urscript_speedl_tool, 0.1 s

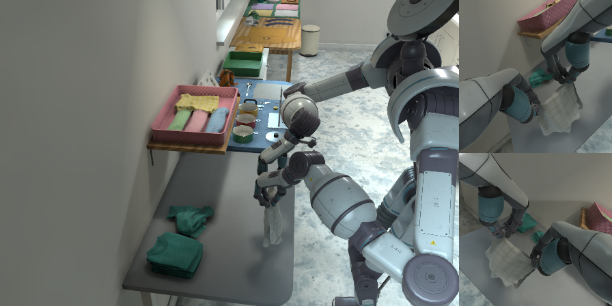R 150 903 1161, 1 100 -10, -99 0 -12, 0, tips 21 54 151, 30 70 155, 6 65 153. L 136 904 1043, 4 100 9, 92 0 -39, 0, tips 22 -52 151, 28 -70 154, 6 -66 153. Base. Camera 1892, -1 56 83, 100 1 0

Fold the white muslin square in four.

speedl(in_tool([0.000, 0.000, 0.000, 0.00, 0.00, 0.00]), a=5) # right
rq_move(255) # right
set_thumb([0.000, 0.000, 0.000]) # right
set_index([0.000, 0.000, 0.000]) # right
set_middle([0.000, 0.000, 0.000]) # right
speedl(in_tool([0.000, 0.000, 0.000, 0.00, 0.00, 0.00]), a=5) # left
rq_move(255) # left
set_thumb([0.000, 0.000, 0.000]) # left
set_index([0.000, 0.000, 0.000]) # left
set_middle([0.000, 0.000, 0.000]) # left
set_base([0.000, 0.000, 0.00])
